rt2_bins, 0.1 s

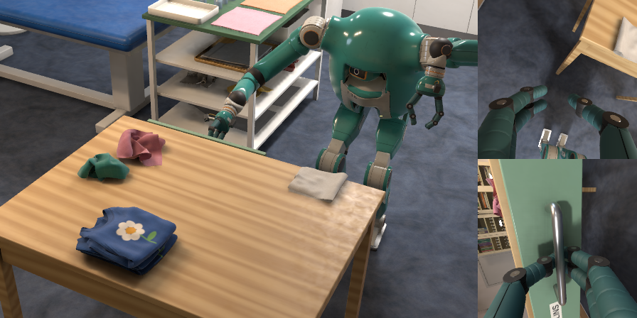R 649 -403 705, 95 1 -30, -30 2 -95, 0, tips 0 -3 142, 12 3 144, -12 3 145. L 510 292 919, 42 0 -91, 30 -94 14, 30, tips 0 24 145, 12 -23 147, -12 -23 147. Base. Camera 2437 579 1978, -75 -36 -55, -45 89 2

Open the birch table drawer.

0 123 128 128 128 128 128 255 128 128 128 128 128 128 128 128 128 128 128 128 128 128 128 195 128 128 128 128 128 128 128 128 128 128 128 128
